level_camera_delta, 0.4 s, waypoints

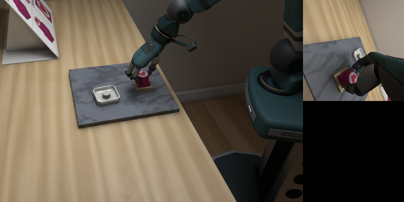R 5 565 811, -3 94 33, -83 16 -53, 31, tips 15 25 124, 22 72 125, 4 70 125. Camera 628, 3 64 77, 100 -5 0

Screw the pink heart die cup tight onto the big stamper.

R498501503459580489486t502517496i499488498m500494499
